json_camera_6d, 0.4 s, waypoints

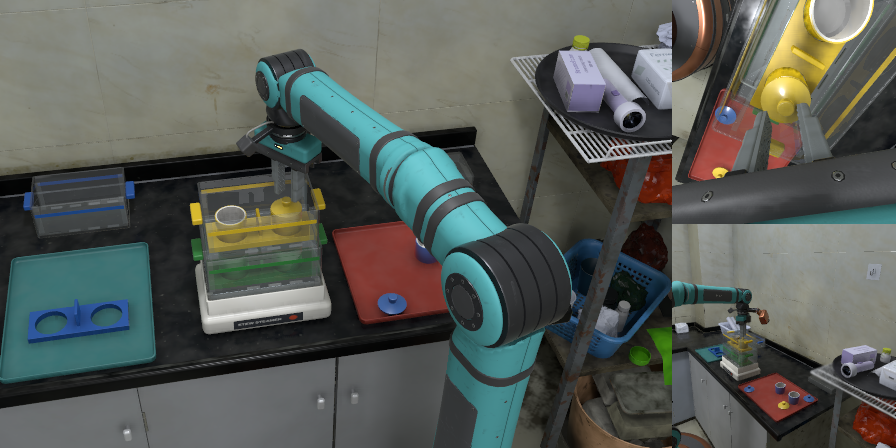R -84 -60 1464, -3 76 65, -81 -40 43, 27. Base. Camera 1893, 2 -76 -65
{"arm": {"position": [-0.084, -0.060, 1.464], "rotation": [-0.582, 0.514, -0.630, -0.812, -0.396, 0.428], "gripper": 0.027}, "base": [0.000, 0.000, 0.000]}

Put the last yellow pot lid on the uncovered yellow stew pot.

{"arm": {"position": [0.004, -0.082, 1.465], "rotation": [-0.582, 0.513, -0.631, -0.813, -0.393, 0.430], "gripper": 0.036}, "base": [0.000, 0.000, 0.000]}
